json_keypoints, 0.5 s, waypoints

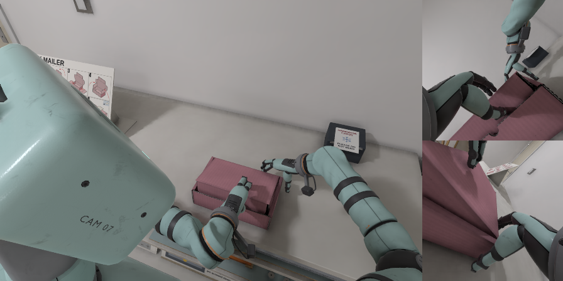R 584 -144 43, 5 17 -98, 32 93 17, 81, tips 13 -8 104, 18 86 105, 3 86 105. L 454 -85 98, 68 -1 -74, -74 1 -68, 37, tips 13 -15 105, 18 -65 106, 4 -65 105. Base. Camera 20 -184 691, 68 30 -67, 38 -92 -3
{"right": {"points": [578.0, -164.2, 161.1, 568.0, -191.1, 34.2, 600.0, -97.4, 51.6], "thumb": [12.8, -7.8, 104.0], "index": [17.9, 86.2, 105.2], "middle": [3.1, 85.9, 105.3]}, "left": {"points": [373.0, -84.1, 186.5, 432.9, -84.5, 78.7, 475.3, -85.0, 117.5], "thumb": [12.8, -14.7, 104.9], "index": [17.5, -65.0, 105.6], "middle": [3.6, -64.5, 105.3]}, "base": [0.0, 0.0, 0.000]}

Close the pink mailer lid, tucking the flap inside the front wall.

{"right": {"points": [576.6, -163.8, 160.2, 567.2, -191.2, 33.4, 598.4, -97.1, 50.6], "thumb": [12.9, -7.1, 103.8], "index": [18.8, 84.9, 105.7], "middle": [3.1, 86.0, 105.3]}, "left": {"points": [376.5, -78.6, 196.3, 398.3, -79.2, 73.4, 460.4, -80.3, 103.8], "thumb": [12.9, -9.0, 104.7], "index": [17.5, -70.4, 105.6], "middle": [3.6, -70.2, 105.4]}}
